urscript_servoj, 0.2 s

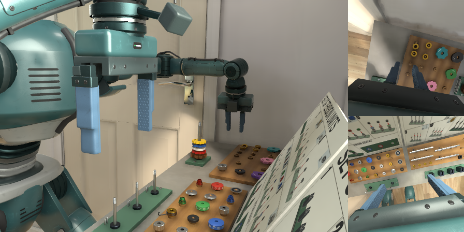R joints 89 43 -62 115 -78 115 -105, 379 -174 235, 0 0 -100, 0 -100 0, 110. L joints 79 86 -79 104 76 -95 -74, 378 519 99, -1 24 -97, 100 0 -1, 34. Torso joints 321. Base. Camera 589 -485 326, -40 90 -19, 91 41 2
servoj([1.5548, 0.7555, -1.0768, 2.0136, -1.3620, 2.0081, -1.8400]) # right
rq_move(0) # right
servoj([1.3725, 1.5086, -1.3814, 1.8074, 1.3255, -1.6508, -1.2842]) # left
rq_move(177) # left
set_torso([0.321])
set_base([0.000, 0.000, 0.0000])

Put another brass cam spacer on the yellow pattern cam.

servoj([1.5498, 0.7579, -1.0792, 2.0173, -1.3664, 2.0041, -1.8408]) # right
servoj([1.3774, 1.4450, -1.4998, 1.6700, 1.2206, -1.5347, -1.3210]) # left
set_torso([0.324])
